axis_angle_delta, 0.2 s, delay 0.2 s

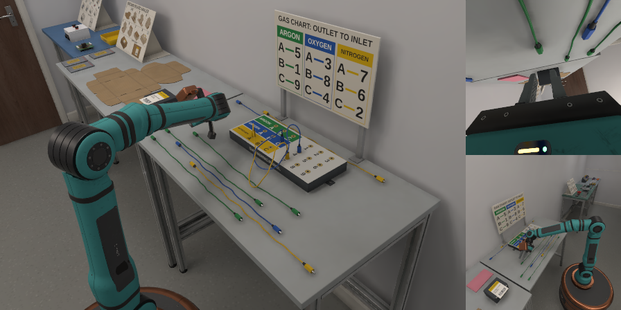R 578 417 950, -4 80 -60, -100 -5 0, 26. Base. Camera 20 -823 1717, 41 71 -57, 83 -55 -8

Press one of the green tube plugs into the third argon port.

position: -0.1 -0.1 -1.0; rotation: 0.84 0.04 -0.55 1.9
base: 0.0 0.0 0.0
